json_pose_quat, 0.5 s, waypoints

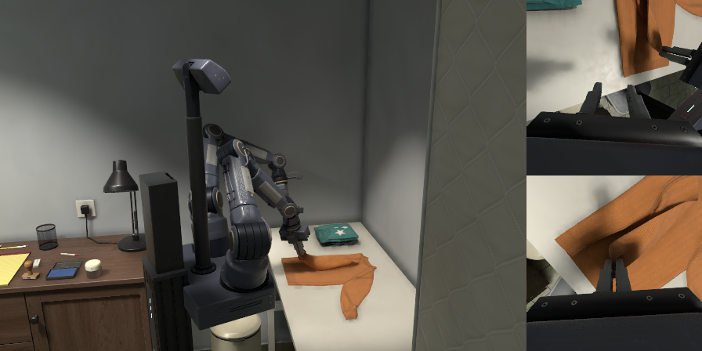R 406 78 847, 32 8 -94, 62 -77 15, 4. L 451 279 940, -4 -42 -91, -53 -76 38, 38. Base. Camera -498 -1456 1702, 42 86 -29, 90 -44 -3
{"right": {"position": [0.406, 0.078, 0.847], "rotation": [0.018, 0.926, 0.340, 0.165], "gripper": 0.004}, "left": {"position": [0.451, 0.279, 0.940], "rotation": [0.213, 0.936, -0.275, 0.040], "gripper": 0.038}, "base": [0.000, 0.000, 0.000]}

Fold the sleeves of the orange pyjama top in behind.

{"right": {"position": [0.401, 0.106, 0.815], "rotation": [0.073, 0.882, 0.451, 0.112], "gripper": 0.006}, "left": {"position": [0.450, 0.279, 0.940]}}
